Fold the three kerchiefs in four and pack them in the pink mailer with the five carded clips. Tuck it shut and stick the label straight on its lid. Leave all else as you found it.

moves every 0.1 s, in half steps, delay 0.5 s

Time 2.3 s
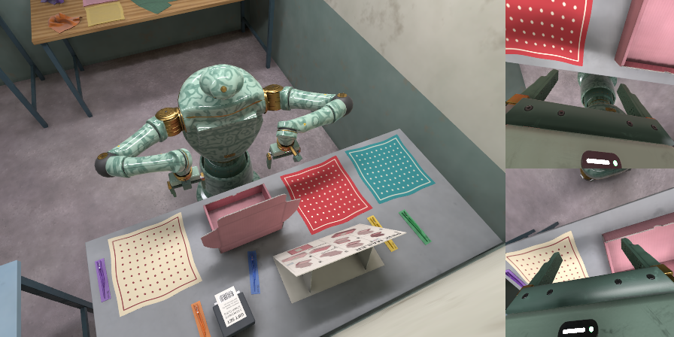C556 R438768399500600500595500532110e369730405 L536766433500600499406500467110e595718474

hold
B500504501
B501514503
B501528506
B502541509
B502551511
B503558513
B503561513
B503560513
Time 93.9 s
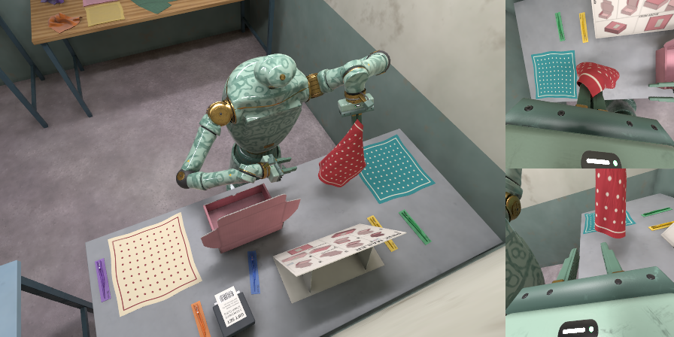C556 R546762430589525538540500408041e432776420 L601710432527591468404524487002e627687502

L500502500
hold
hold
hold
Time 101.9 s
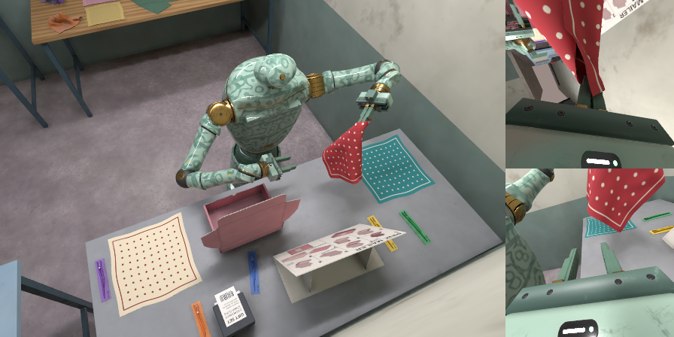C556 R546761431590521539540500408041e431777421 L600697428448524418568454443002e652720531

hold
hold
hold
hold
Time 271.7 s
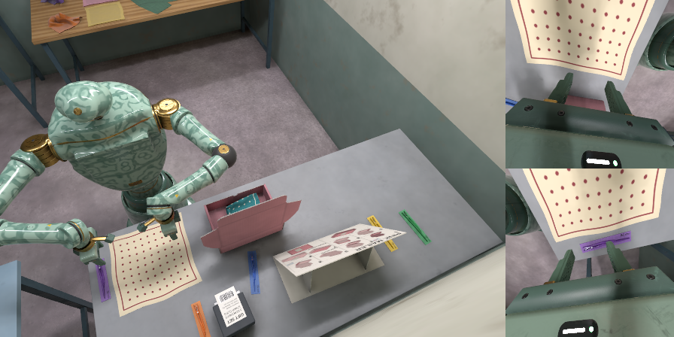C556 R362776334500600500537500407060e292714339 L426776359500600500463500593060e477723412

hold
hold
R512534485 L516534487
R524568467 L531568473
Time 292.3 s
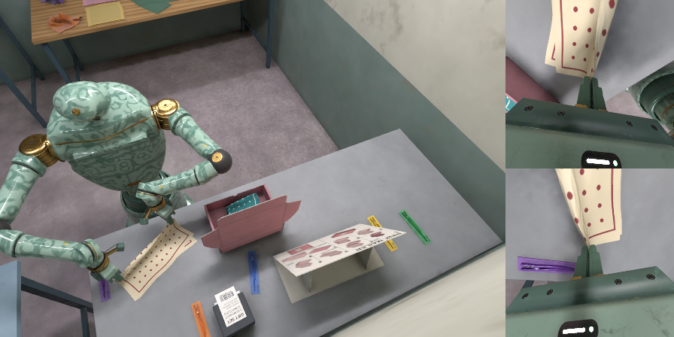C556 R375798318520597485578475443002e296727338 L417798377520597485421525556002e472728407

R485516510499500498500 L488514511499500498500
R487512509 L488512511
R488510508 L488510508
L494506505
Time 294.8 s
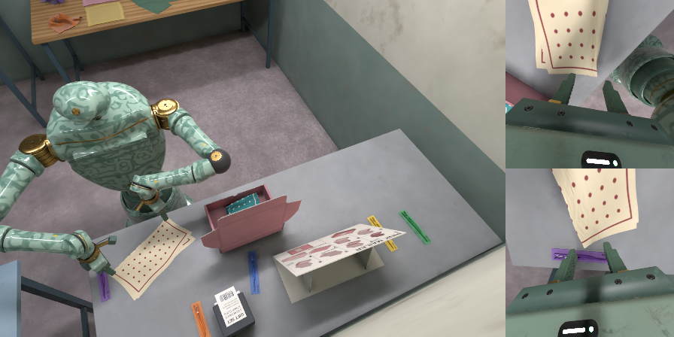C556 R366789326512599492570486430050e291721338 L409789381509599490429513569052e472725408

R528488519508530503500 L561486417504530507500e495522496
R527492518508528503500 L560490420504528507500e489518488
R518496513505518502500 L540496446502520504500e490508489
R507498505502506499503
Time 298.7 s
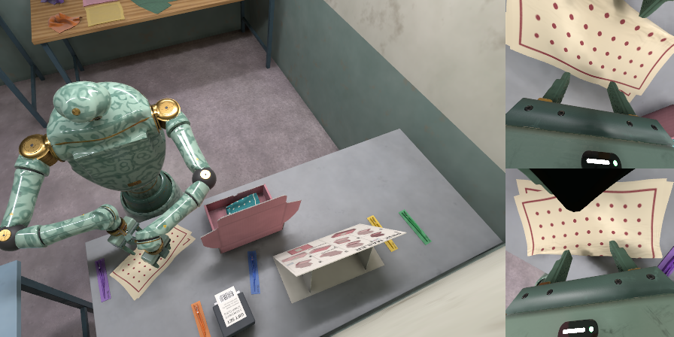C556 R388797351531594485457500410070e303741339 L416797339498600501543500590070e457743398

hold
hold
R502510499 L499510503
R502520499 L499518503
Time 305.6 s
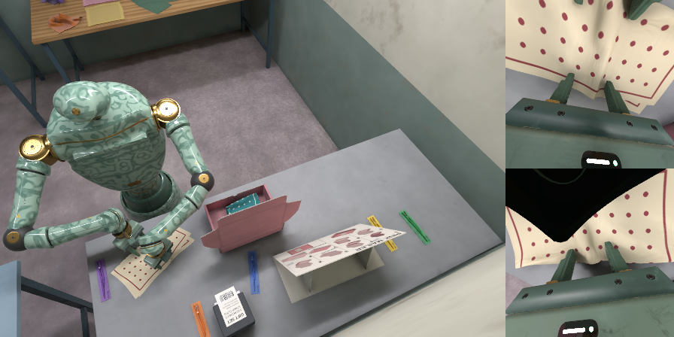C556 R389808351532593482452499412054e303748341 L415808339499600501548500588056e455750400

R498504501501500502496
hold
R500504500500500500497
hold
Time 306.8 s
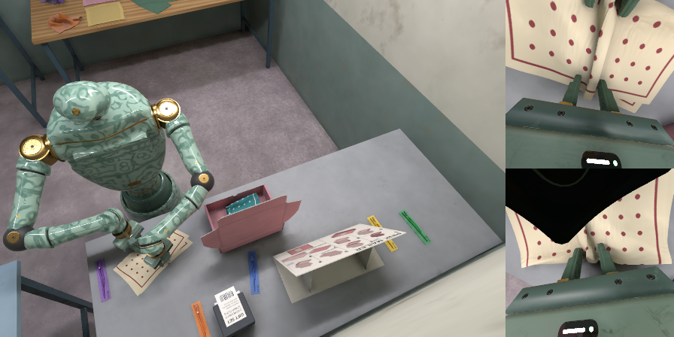C556 R389808351531593482452499412027e303748341 L415808339499600500548500588032e454750400

R500504500500500500497 L503504501500500500496
hold
R498506501501500502497
L500506500500500500497
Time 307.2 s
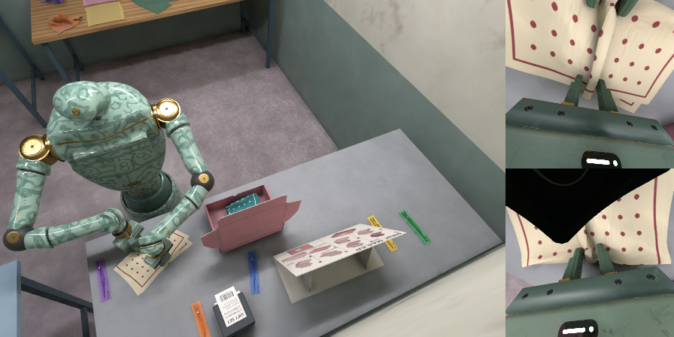C556 R389808351532593482452500412018e303748341 L415808339499600500548500588018e455750400

hold
hold
R498504501503500501494 L500504500502500499493
R498504501503500501494 L500504500502500499493
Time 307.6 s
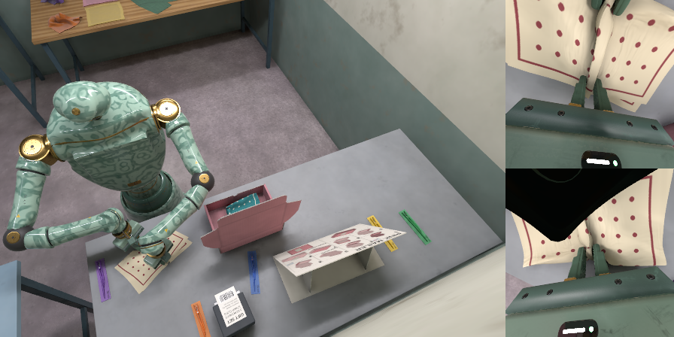C556 R389808351532593482452499412013e303748341 L415808339498600500548501588015e455750400

L500504500500500500495
R500506500500502500500
hold
hold
hold
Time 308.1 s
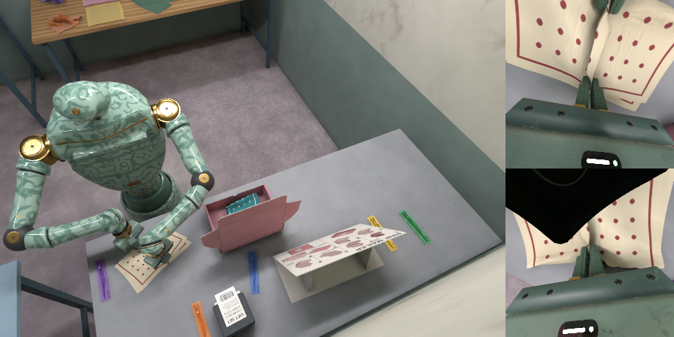C556 R389808351532593482452500412005e303748341 L415808339499600500548500588004e455750400

hold
hold
hold
hold
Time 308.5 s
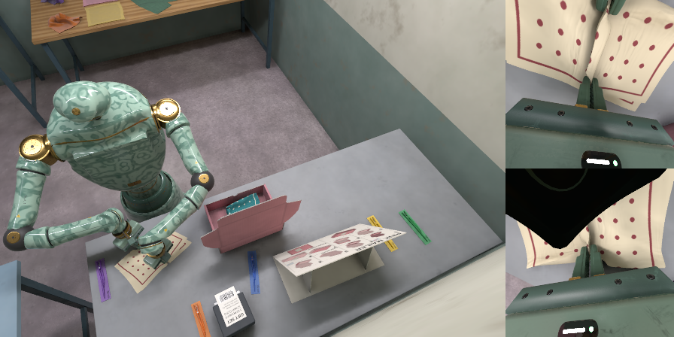C556 R389808351532593482451500413005e303748341 L415808339499600500548500588003e455750400

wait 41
R498500501 L501500502
R498492501 L501492502
R498486501 L502484499
R500480500500500500495 L500478500
R500476500 L500476500
R500472500500498500500 L500474500
R500468500 L500468500501498502500
R500464500500496500500 L500464500501496502500
R499458503 L500458500500496500500
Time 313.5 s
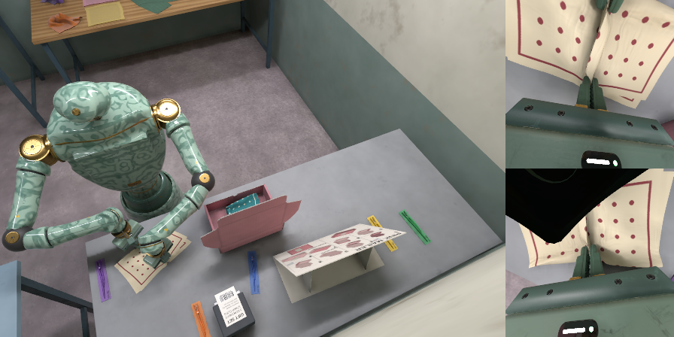C556 R388805351532593482451500413003e303747341 L415806339499600500548500588003e455748399

R499454503500496500500 L497454499502496499500
R499452503501496502500 L499450498502496499500
R501450502501496502500 L499450498500496500500
R502448504500494500500 L500450500500496500500
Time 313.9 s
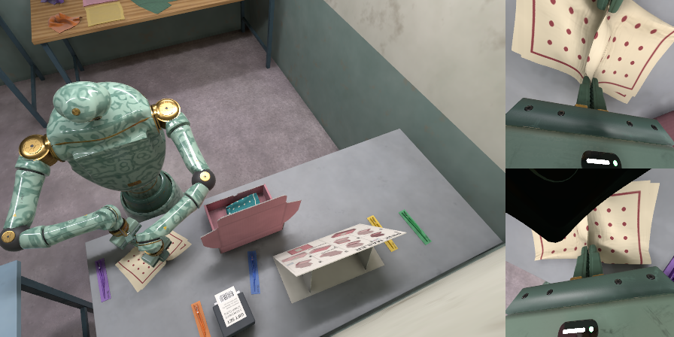C556 R389800351532593483452500412002e303744340 L415800339498600500547501588003e456746399

R501448502500494500500 L500448500500496500500
R498450501500494500500 L501448502500494500500
R499448498500492500500 L502448504500492500500
R498448496500490500500 L503448505502490499500
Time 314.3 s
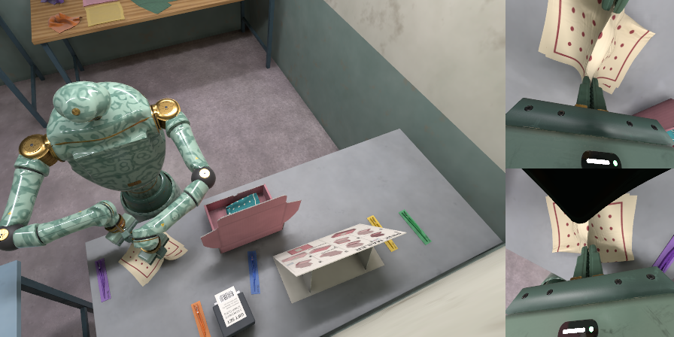C556 R388790351532593484455500411002e303739339 L415790339498600501545500589003e457740398

R497448495500490500500 L503448505502490499500
R497452495498490501500 L503450505500490500500
R497454495498488501500 L504454507500488500500
R498456492498484501500 L504458507498484501500
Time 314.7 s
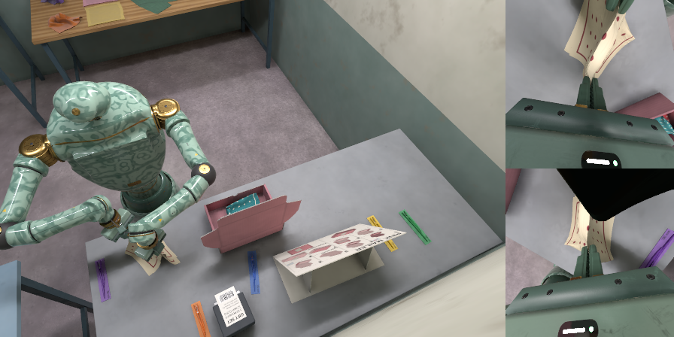C556 R389778351533593486460500409002e303730337 L415778339498600500540501591003e458731397

R497458490498480501500 L502458508498480501500
R497460490496478502500 L503458510496478502500
R497460490496478500500 L504460512496476500500
R498462488496476500500 L505464513496476500500
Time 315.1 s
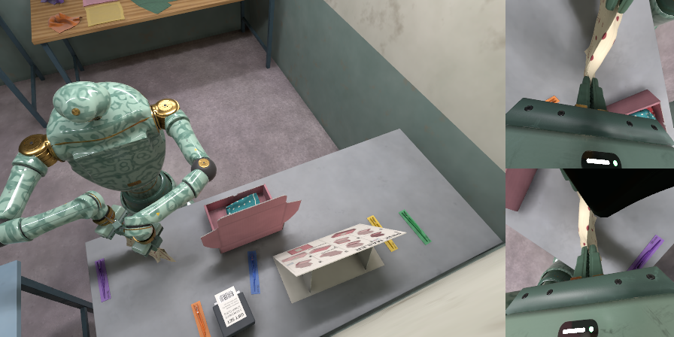C556 R388767350534593487467499406002e302724337 L416768340499600500533500594003e460723397

R497466486496476500500 L505466513497478499500
R497470486496478500500 L505470513498478501500
R498472488496478500500 L502472512496478502500
R501478488494478501500 L502476512496476500500
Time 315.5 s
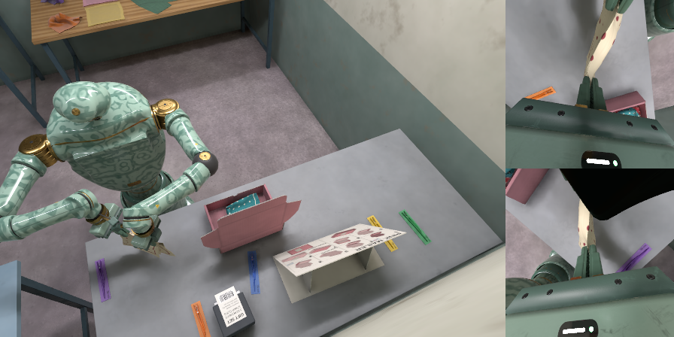C556 R388759348535593491481497402002e300719337 L416759342498600497518503598003e462716399

R502482490494478501500 L499480512495476498500
R501484488493478499500 L499484512493478499500
R501484488492478497500 L499486512493478499500
R503486487492478497500 L499486512493478499500
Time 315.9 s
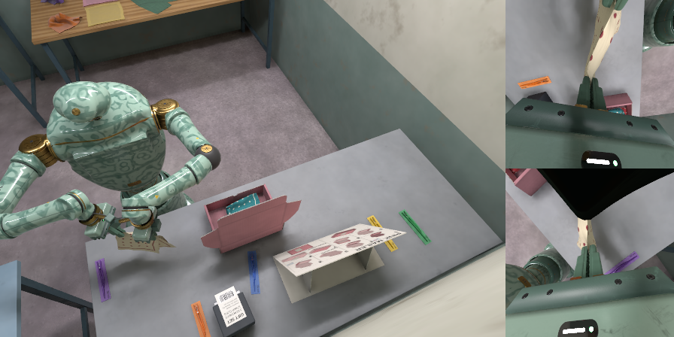C556 R387753346536593493496494400002e298716337 L417753345498600495504505600003e464711401

R503486489492478497500 L498486510492478497500
R503490489490478498500 L498490510492480497500
R503490489490478498500 L499490512492478497500e507490510
R503494489493480499500 L500492513492478497500
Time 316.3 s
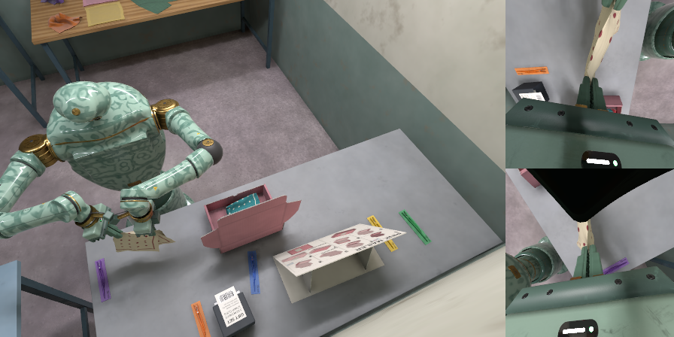C556 R387749343537593495512490401002e298713338 L417749347500599489488510599003e466706404

R503496489493480499500 L499496512493480499500
L497498506496488500500
R499498498497496499500
hold
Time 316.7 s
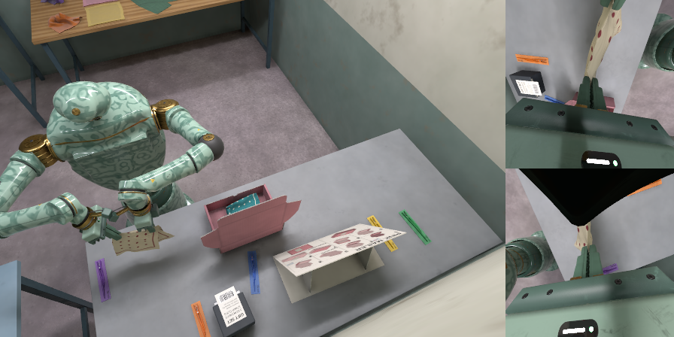C556 R388746341539592495528483405002e297712338 L417747349503599484473516595003e467703406

hold
hold
L501498502
hold
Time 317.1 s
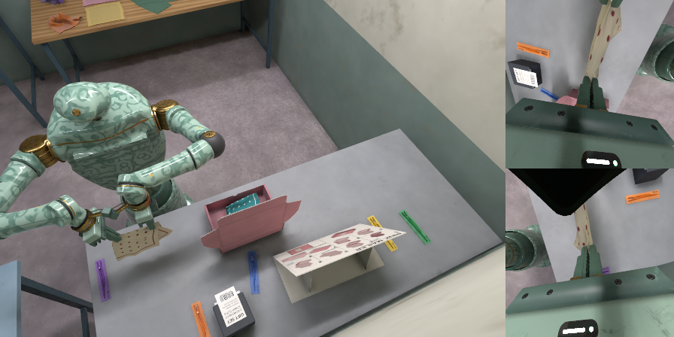C556 R388746339540591496538479410002e297712338 L416746351506598480462521590003e468701407

hold
L500500500
hold
hold
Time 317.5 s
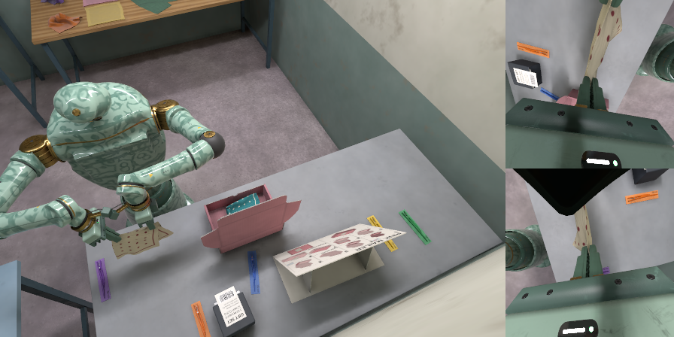C556 R388746339541591496538479410002e297712338 L416746351506598480462521590003e468701407

hold
hold
hold
hold
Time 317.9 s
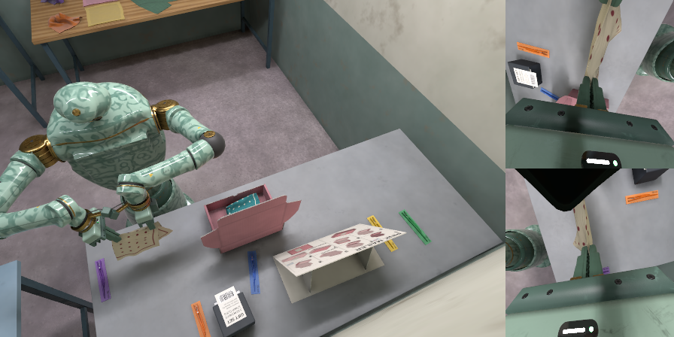C556 R388746339541591496538479410002e297712338 L416746351506598480462521590003e468701408

hold
hold
B500502500
B500507500
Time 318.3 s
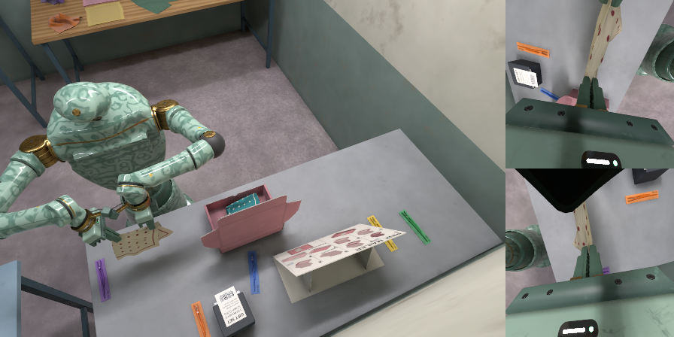C556 R388746339541591496538479410002e297712338 L416746351506598480462521590003e468701407

B499514500
B498523500
B498531500
B498537499
B498543499
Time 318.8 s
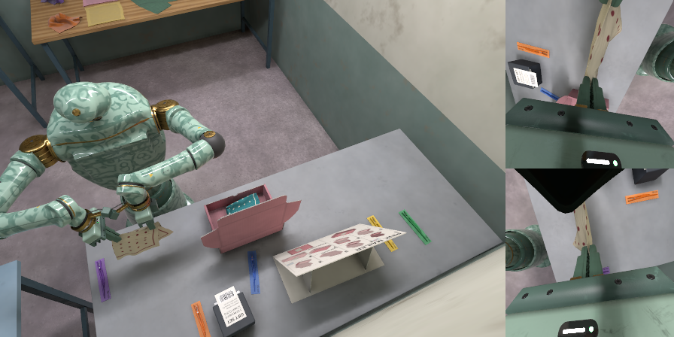C556 R389746339541591496538479410002e298712339 L417746351506598480462521590003e469701408

B497549499
B497555500
B496558500
B496561500
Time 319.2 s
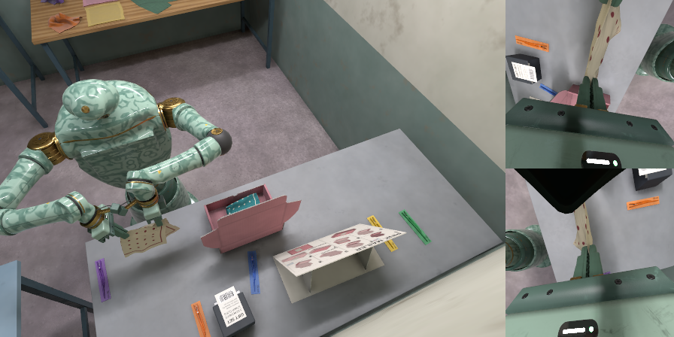C556 R398746344541591496538479410002e308712344 L426746356506598480462521590003e480701413

B496564499
B497565499
B497565499
B496564500
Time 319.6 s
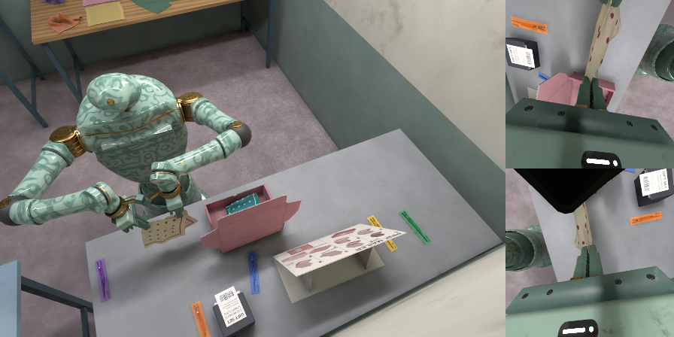C556 R414746352541591496537479410002e322712351 L442746363506598480462520590003e494701420

B496562500
L498498501499498498500 B497559499
B497556499
B497551500
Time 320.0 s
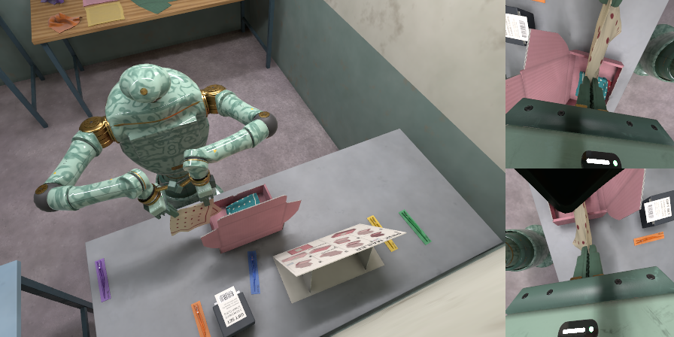C556 R437746364541591496537479410002e346712363 L465746375506598480463521590003e517701432

L498500501 B497545500
B498539500
L497500499500500500500 B498533500
B499525500
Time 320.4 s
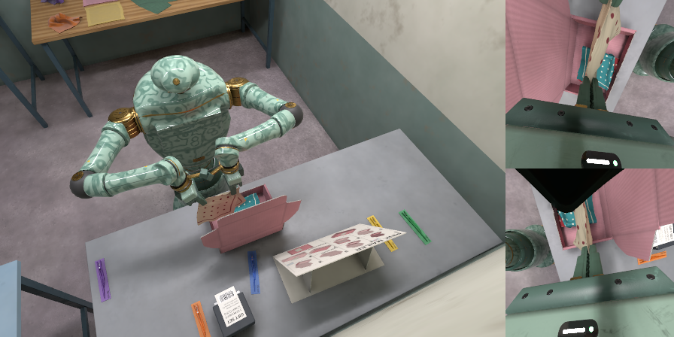C556 R463746376540591495537479410002e374712377 L491746388506598480462521590003e545700445

B499517500
B499509500
hold
hold
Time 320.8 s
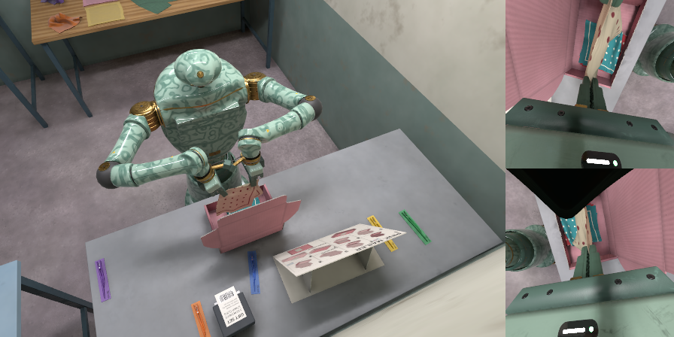C556 R478746384540591495537479410002e386712383 L506746396507598480462521590003e558700452

hold
hold
hold
hold
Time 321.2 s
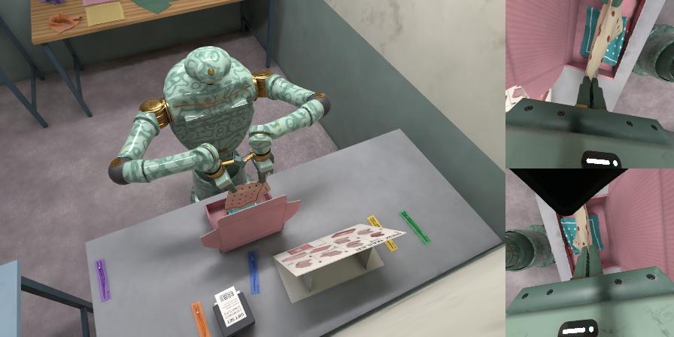C556 R485746387540591495537479410002e393712387 L514746399506598480462521590003e565701455

hold
hold
hold
hold
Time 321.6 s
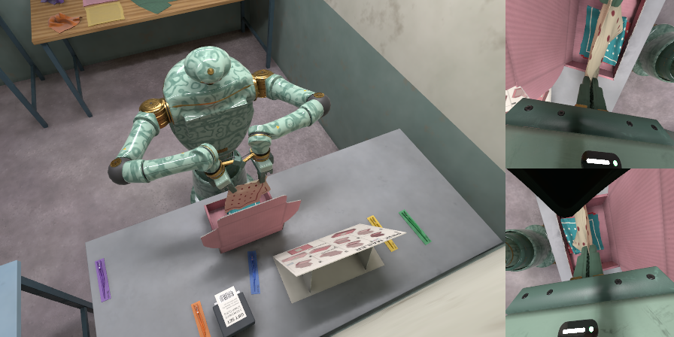C556 R485746387541591495537479410002e393712387 L513746399506598480462521590003e565701455

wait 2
R502502481494500497500 L502502481494500497500
R505506461487500496500 L505506461487500496500
R507510453483500493500 L505510453483500493500
R508510455483500493500 L507510453483500493500
R507510461485500492500 L506510459483500493500
R508512462485500492500 L505512461483500493500
